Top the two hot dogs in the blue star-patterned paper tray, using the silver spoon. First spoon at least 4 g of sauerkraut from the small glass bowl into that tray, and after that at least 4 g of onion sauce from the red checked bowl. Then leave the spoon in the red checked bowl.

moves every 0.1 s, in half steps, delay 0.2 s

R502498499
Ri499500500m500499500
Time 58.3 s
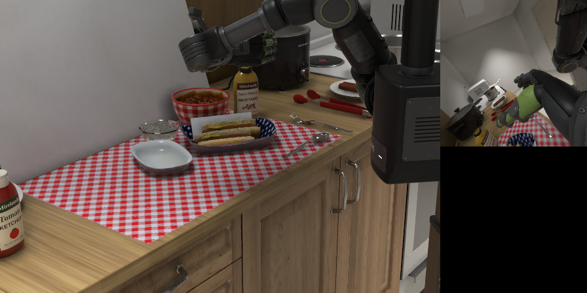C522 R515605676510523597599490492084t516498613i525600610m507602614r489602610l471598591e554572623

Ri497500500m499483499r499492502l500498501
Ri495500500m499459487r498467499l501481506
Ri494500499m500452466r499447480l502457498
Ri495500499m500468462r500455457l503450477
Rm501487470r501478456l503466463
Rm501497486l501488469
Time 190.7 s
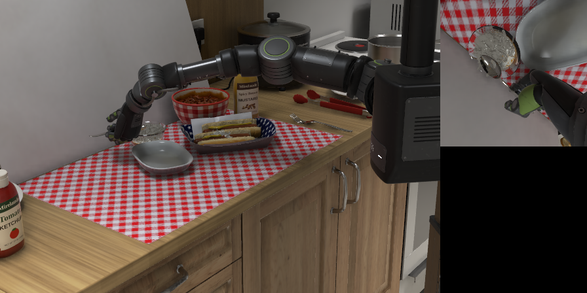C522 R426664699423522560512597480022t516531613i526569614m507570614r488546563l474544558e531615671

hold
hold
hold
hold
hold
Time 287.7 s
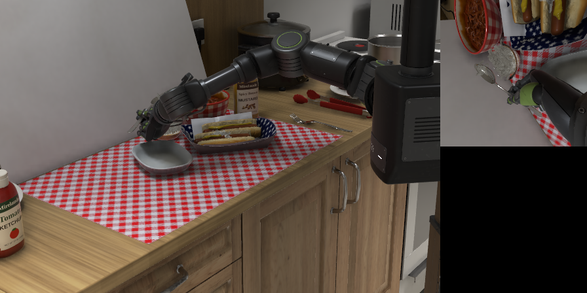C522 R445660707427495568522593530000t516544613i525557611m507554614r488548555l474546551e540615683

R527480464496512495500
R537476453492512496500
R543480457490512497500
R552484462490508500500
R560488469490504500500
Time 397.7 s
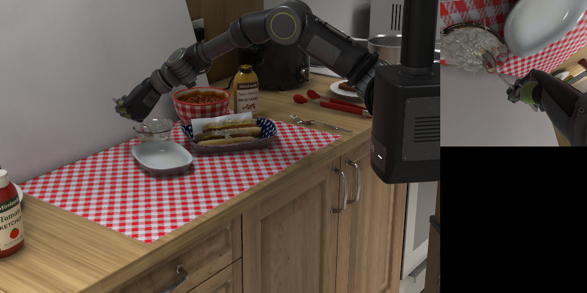C522 R432655704421521558473573437000t518550611i528557612m507551614r488548555l474545551e536591663

R505518481528486478500
R506518478528486478500
R506516478531488478500
R506512478531488478500e482524441
R504508479530488480500e483528442
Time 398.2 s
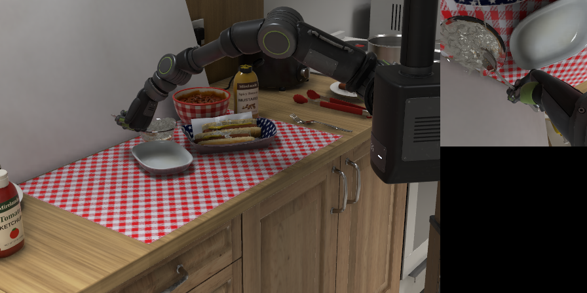C522 R432660699418524553497589455000t519550611i528558612m507550614r488548555l474545551e531595651

R505508481531490481500e485534441
R505506484531492481500e486540443
R505504484531492481500e488550439
R503496485531494481500e489564437
R505496486532494483500e492576441
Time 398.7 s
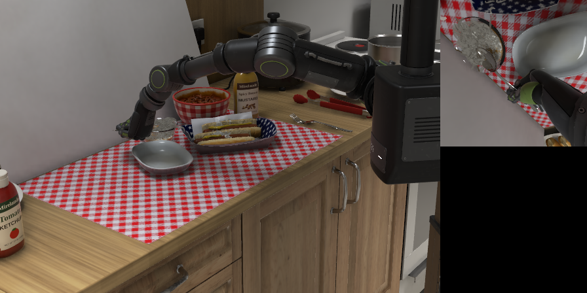C522 R433663695418524552517597481000t518550611i528557612m507550614r488548555l474545551e527602636

R503492488531496484500e496584452
R504488495529498485500e497594467
R501488492521498488500
R500492490
hold
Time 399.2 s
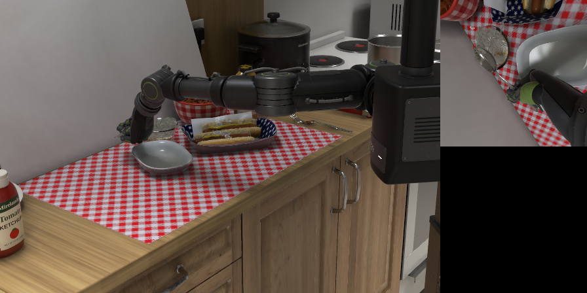C522 R434662692419523554532594507000t518550611i528557612m507550614r488548555l474545551e525621623

R503494500501500502500
Re501516502
R502496499
hold
hold
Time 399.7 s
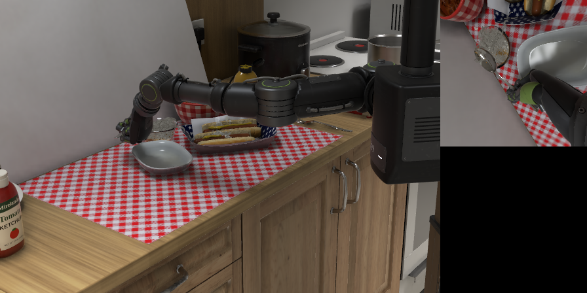C522 R433661691419523554533594510000t518550611i528557612m507550614r488548555l474545551e525626622

hold
hold
R503498500i495488495m498494497
R504498502
hold
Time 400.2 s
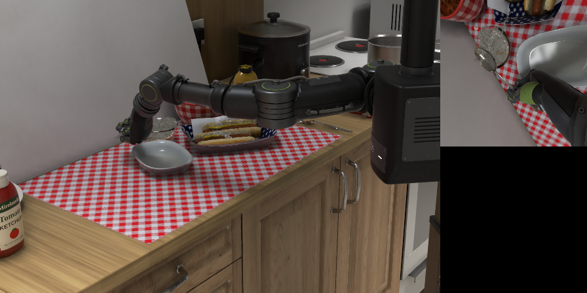C522 R433661691419522554533594510000t518550611i528557612m507550614r488548555l474545551e525627622

Rt502517492i497489496m500492496
hold
hold
hold
hold
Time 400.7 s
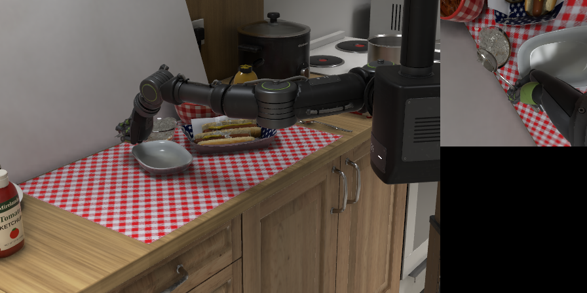C522 R433662692419522554533594510000t517550611i527558612m505550613r488548555l474545551e525627622

hold
hold
Rt502517492i497487495
hold
hold
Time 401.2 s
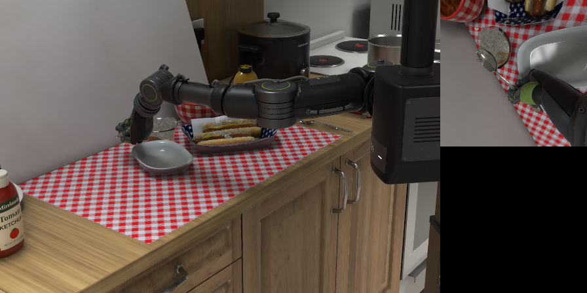C522 R433662692419522554533594510000t517550611i527558612m505550613r488548555l474545551e525627622

hold
hold
hold
hold
hold
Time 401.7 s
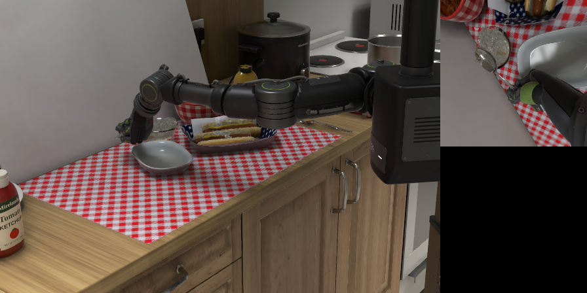C522 R433662692419522554533594510000t517550611i528556611m505550613r488548555l474545551e525627622

hold
hold
hold
hold
hold
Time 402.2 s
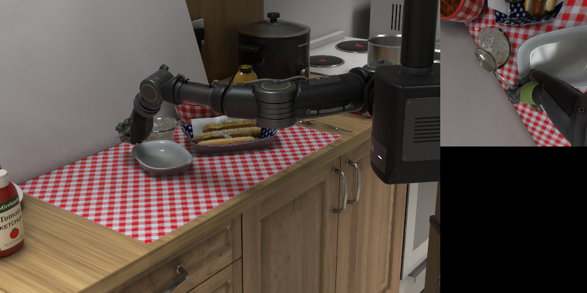C522 R433662692419522554533594510000t517550611i528556611m505550613r488548555l474545551e525627622

hold
hold
hold
Ri494487495
hold
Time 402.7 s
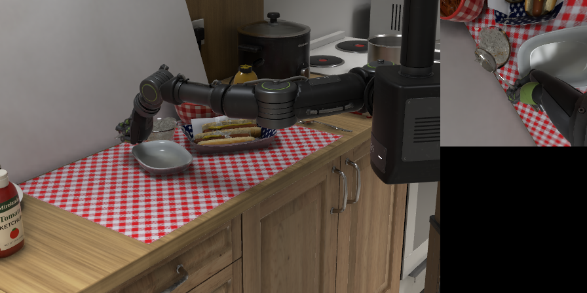C522 R433662692419522554533594510000t517550611i528556611m505550613r488548555l474545551e525627622

hold
Ri500487495m500494497
hold
hold
hold
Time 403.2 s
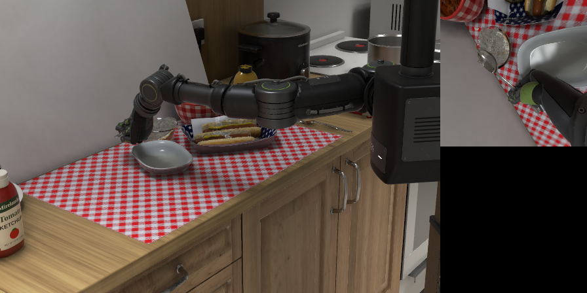C522 R433662692419522554533594510000t517549612i525558612m506549613r488548555l474545551e525627622

Rm500495497
hold
hold
Rm499497499
hold
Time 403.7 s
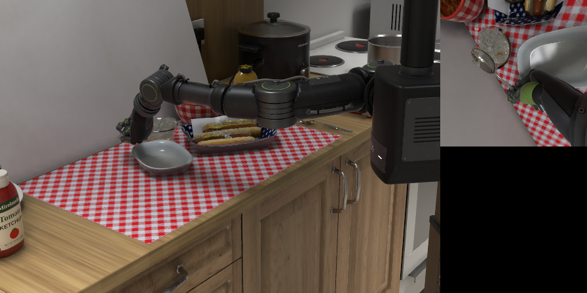C522 R433662692419522554533594510000t518549612i527556611m507549613r488548555l474545551e525627622

hold
hold
Rm499495497
hold
hold
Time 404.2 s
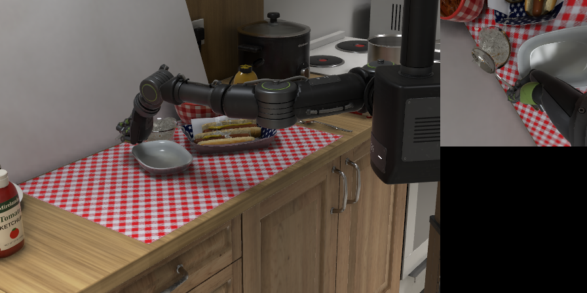C522 R433662692419522554533594510000t518549612i527556611m507550614r488548555l474545551e525627622

Rm499496498
hold
hold
hold
hold
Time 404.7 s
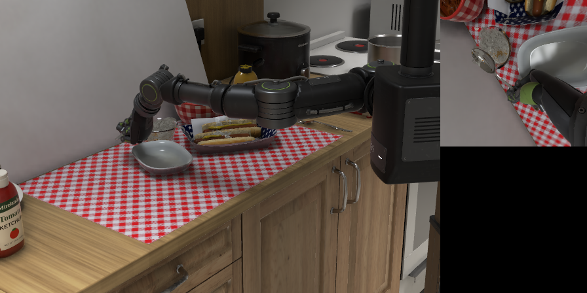C522 R433662692419522554533594510000t518549612i527556611m507550613r488548555l474545551e525627622

hold
hold
hold
hold
hold
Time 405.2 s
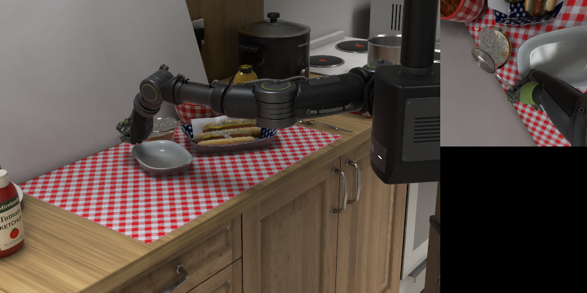C522 R433662692419522554533594510000t518549612i527556611m507550613r488548555l474545551e525627622

hold
hold
hold
hold
hold
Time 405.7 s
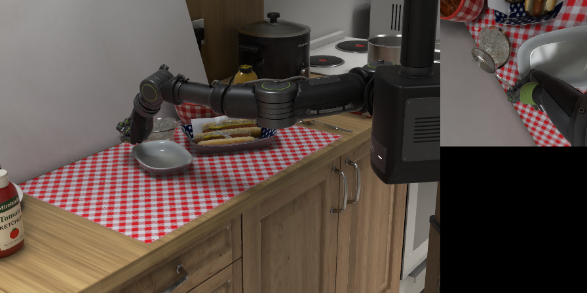C522 R433662692419522554533594510000t518549612i527556611m507550613r488548555l474545551e525627622

hold
hold
hold
hold
hold
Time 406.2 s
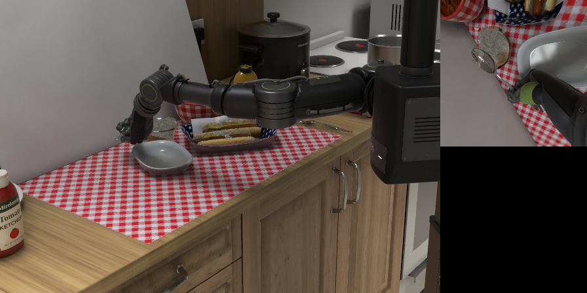C522 R433662692419522554533594510000t518549612i527556611m507550613r488548555l474545551e525627622

hold
hold
hold
hold
hold
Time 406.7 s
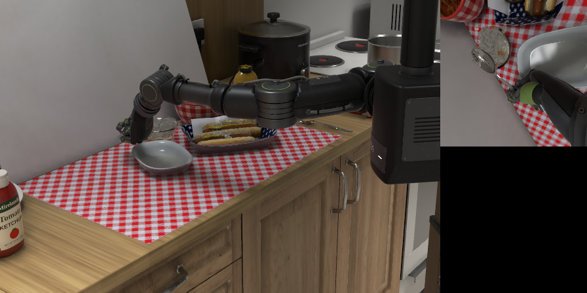C522 R433662692419522554533594510000t518549612i527556611m507550613r488548555l474545551e525627622

hold
hold
Rm499497499
hold
hold
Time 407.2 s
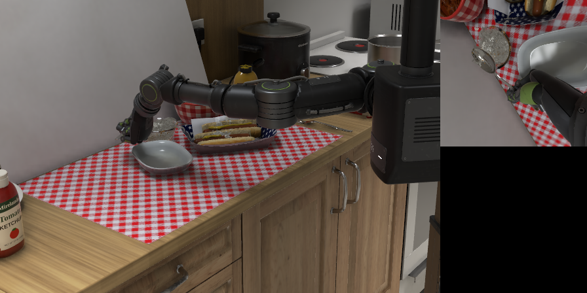C522 R433662692419522554533594510000t518549612i527556611m507550613r488548555l474545551e525627622

hold
Rm499495498
hold
hold
hold
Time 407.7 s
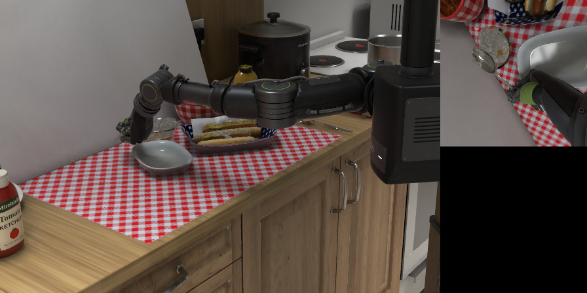C522 R433662692419522554533594510000t518549612i527556611m507550614r488548555l474545551e525627622

hold
hold
hold
hold
hold
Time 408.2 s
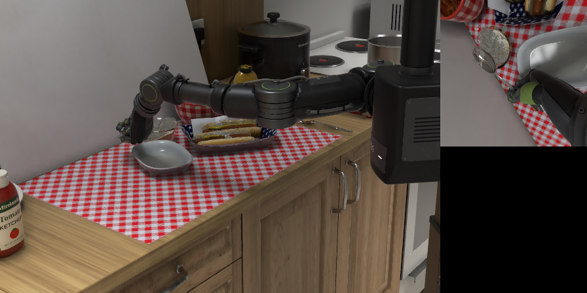C522 R433662692419522554533594510000t518549612i527556611m507550614r488548555l474545551e525627622

hold
hold
hold
hold
hold
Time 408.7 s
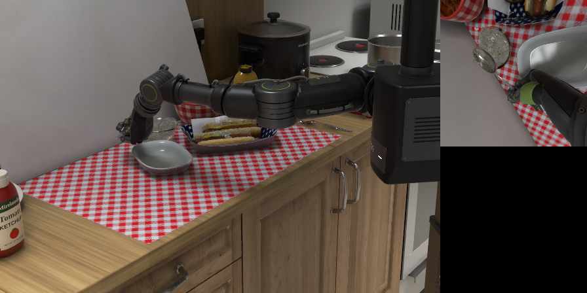C522 R433662692419522554533594510000t518549612i527556611m507550614r488548555l474545551e525627622

hold
hold
hold
hold
hold
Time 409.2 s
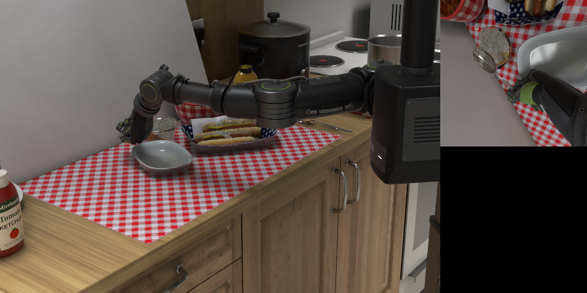C522 R433662692419522554533594510000t518549612i527556611m507550614r488548555l474545551e525627622

hold
hold
hold
hold
hold
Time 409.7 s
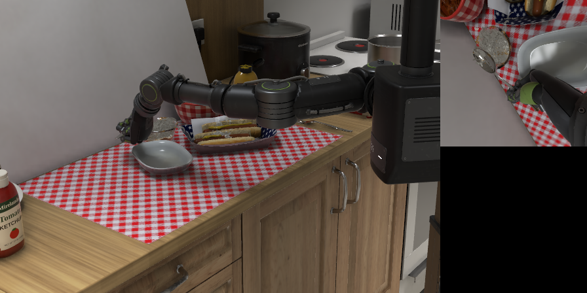C522 R433662692419522554533594510000t518549612i527556611m507550614r488548555l474545551e525627622

hold
hold
hold
Ri496490496
hold
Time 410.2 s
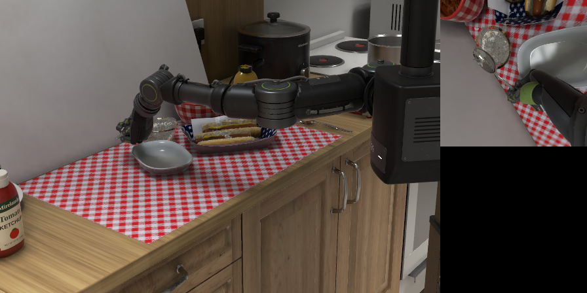C522 R433662692419522554533594510000t518549612i527556611m507550614r488548555l474545551e525627622

hold
hold
hold
hold
hold
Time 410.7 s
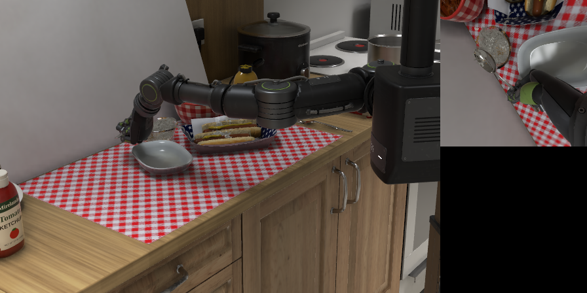C522 R433662692419522554533594510000t518549612i526557611m507550614r488548555l474545551e525627622

hold
hold
hold
hold
Ri498490496
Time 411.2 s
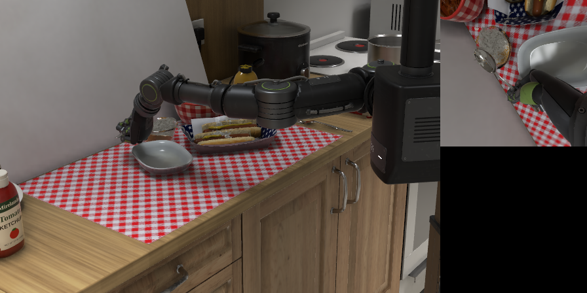C522 R433662692419522554533594510000t518549612i526557611m507550614r488548555l474545551e525627622

hold
hold
hold
hold
hold
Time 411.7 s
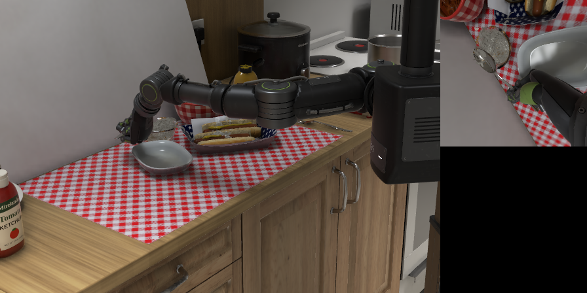C522 R433662692419522554533594510000t518549612i527557611m507550614r488548555l474545551e525627622

hold
R508492497488496504500
R515486496475492510500
R516482498469492512500
R514484499467494510500
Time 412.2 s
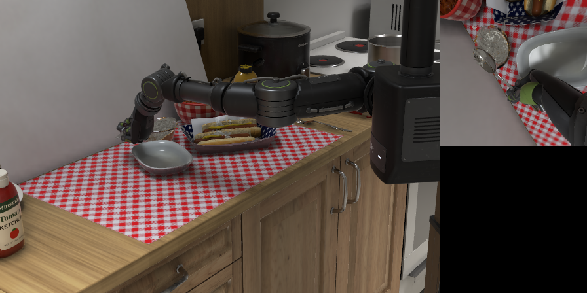C522 R434661692418524552531595505000t518549612i527557611m507550614r488548555l474545551e525626622

R511484504466496511500
R508484507466498511500
R509484511467500513500e497478525
R507486509468502514500
R504488512468504514500
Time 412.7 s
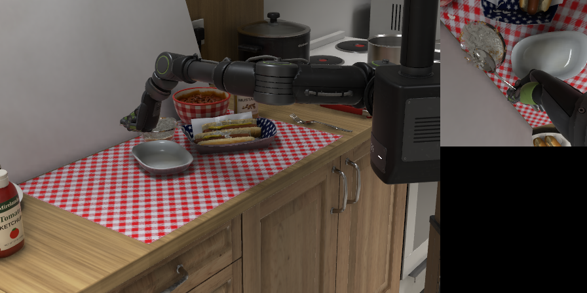C522 R436658693413529540521595478000t518549612i527557611m507550614r488548555l474545551e525616624

R501488514468506514500
R498490517471510515500
R496490518472514516500
R499492518472516516500
R502494519472514516500
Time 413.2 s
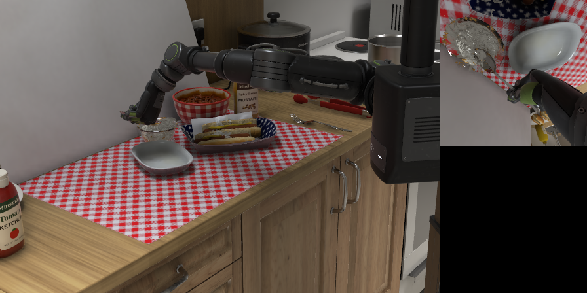C522 R436655697412528538506587452000t518549612i527557611m507550614r488548555l474545551e524611632

R506496518474508515500
R508498517475504514500e499498528
R509500515475502514500
R509502515478502514500
R507500509485502509500
